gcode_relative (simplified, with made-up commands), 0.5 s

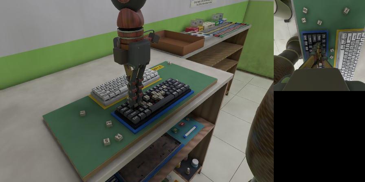R 403 391 72, 0 0 -100, 98 17 0, 0. Camera 45 595 364, 72 -43 -54, -53 -85 -3

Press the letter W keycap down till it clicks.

G91 G1 X-0.2 Y-0.3 Z-10.5
